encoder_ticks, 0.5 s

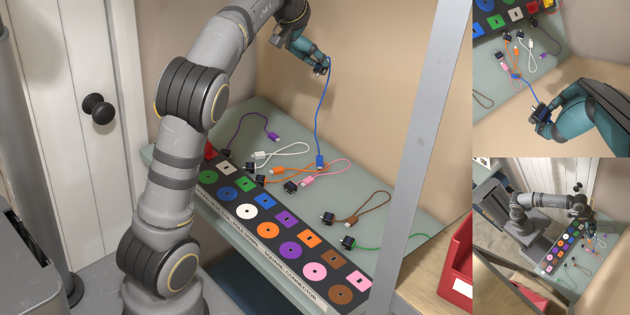R joints -11 15 17 75 -18 62 -69, 533 149 1188, 50 -57 -66, 19 81 -55, 12, tips 13 23 104, 12 56 106, 5 38 53. Torso joints 575. Base. Camera -248 -572 1838, 48 60 -65, 79 -62 1
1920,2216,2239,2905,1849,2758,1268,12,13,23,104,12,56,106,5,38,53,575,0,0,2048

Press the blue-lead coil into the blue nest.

1965,1978,2250,3372,1682,2409,1531,0,13,32,102,13,45,103,5,38,53,575,0,0,2048
